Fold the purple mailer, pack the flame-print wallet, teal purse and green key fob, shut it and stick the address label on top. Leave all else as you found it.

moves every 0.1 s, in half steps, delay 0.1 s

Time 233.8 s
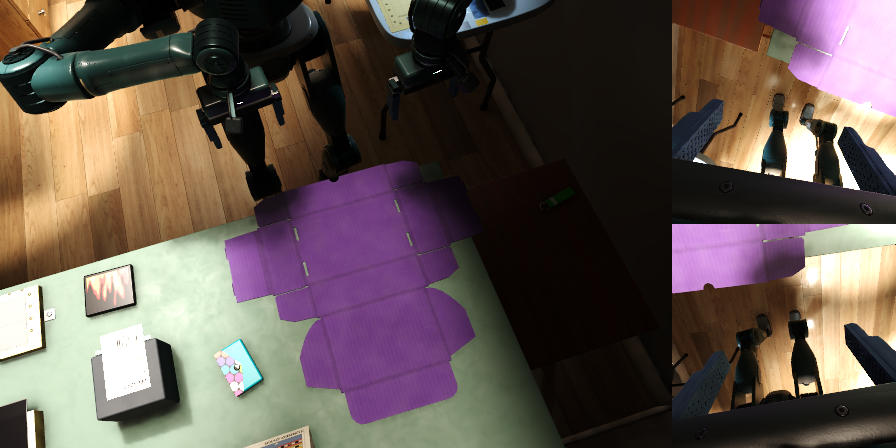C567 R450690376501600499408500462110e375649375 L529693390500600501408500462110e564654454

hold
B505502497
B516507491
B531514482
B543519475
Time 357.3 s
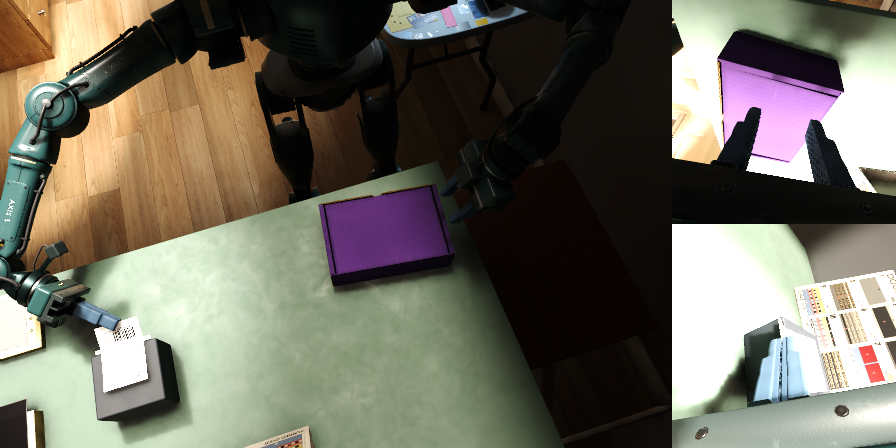C567 R391712294589528463512409461000e366677382 L539706343459591491521500402044e600663412

R491438541500500500500
R512436549
R541446551498502498500
R572470545
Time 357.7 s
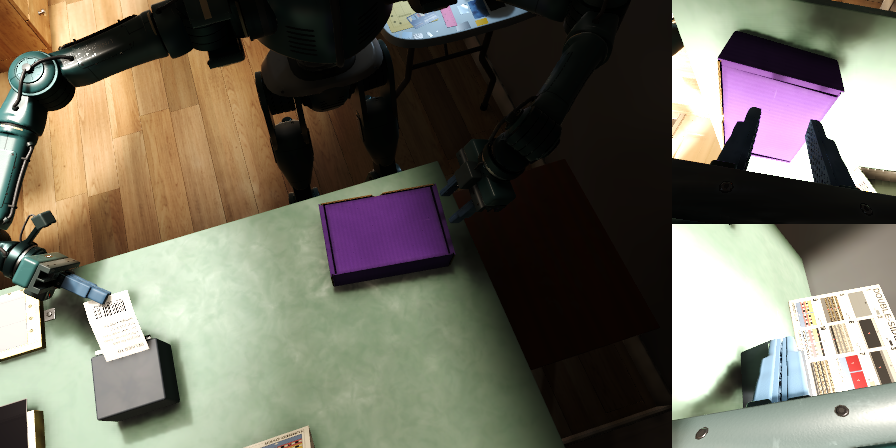C567 R392700304588528463512409461000e358673395 L539706343459591491521500402044e600663412

R594490538500502500500
R605498533500504500500
R605500535500504500500e494508529
R608502536502502500500e496508519
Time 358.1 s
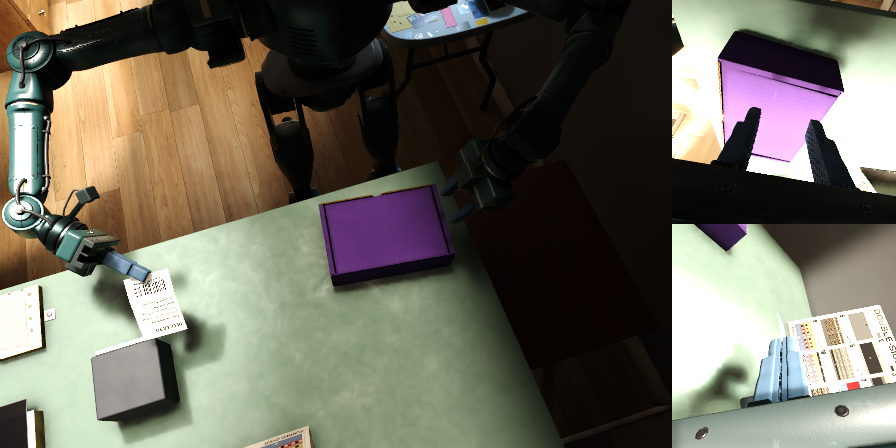C567 R412698311587528460511409461000e354674407 L539706343459591491521500402044e600663412

R605500535502502500500e499504508
R605500533500504500500
R605500535500504500500
R608500536
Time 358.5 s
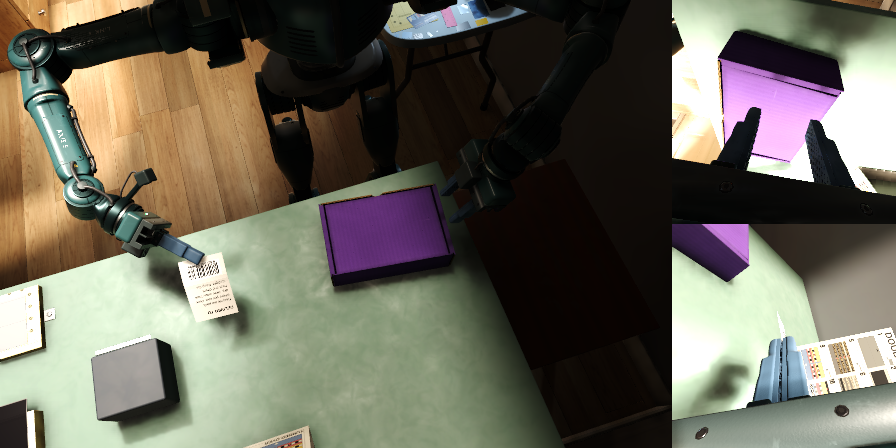C567 R434698319586528458510409460000e353675409 L539705343459591491521500402044e600663412

R603500533500502500500
R590502529500504500500
R576502526
R568500523500502500500
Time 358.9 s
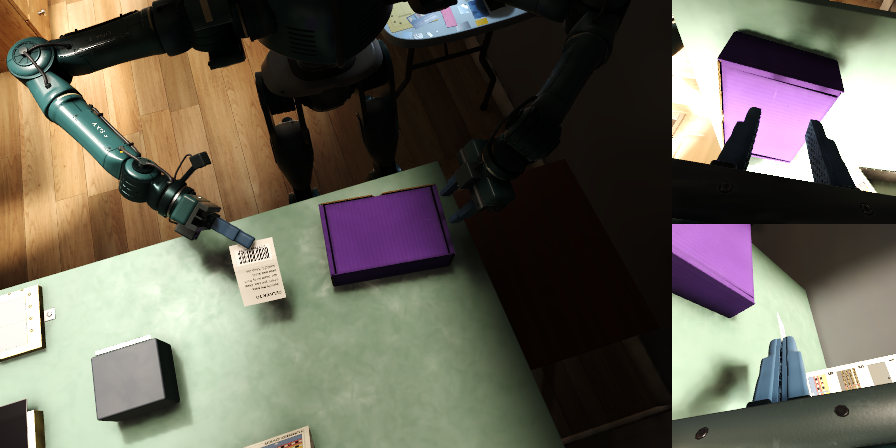C567 R455698326585528456509409460000e355674403 L539706343459591491521500402044e600663412

R555500519
R544500516502502500500
R538500513
R536498513500502500500
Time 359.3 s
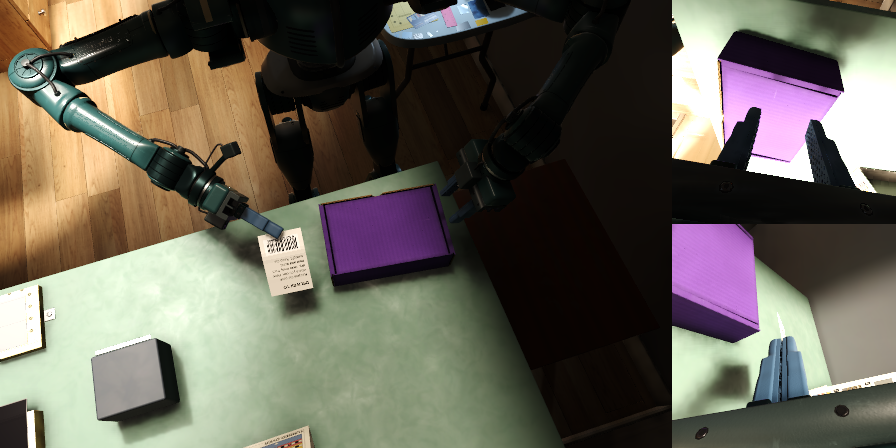C567 R466698330585528455509409459000e357674397 L539706343459591491521500402044e600663412

R536500513
R545502518
R557502523502502500500
R566500528500504500500
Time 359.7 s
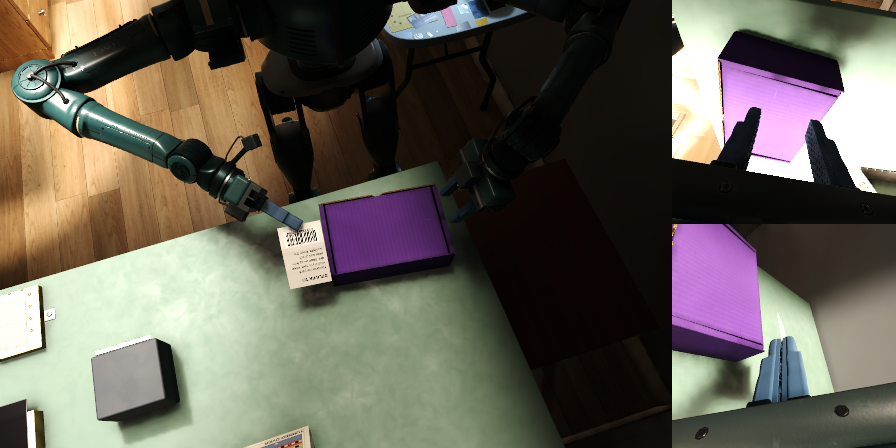C567 R475698334585529455509409459000e360674391 L539706343459591491521500402044e600663412

R577498532500504500500e545546440
R589498537500504500500e563570429
R598498542500504498500e585586424
R603500545500504498500e606596428
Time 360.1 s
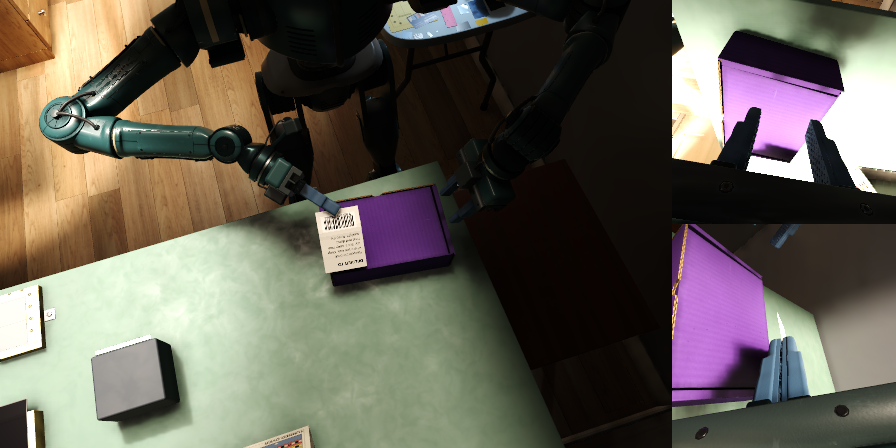C567 R492698341583529453508409459000e370684378 L539706343459591491521499402044e600663412

R579498536500504500500e594582449
R539498519
hold
hold
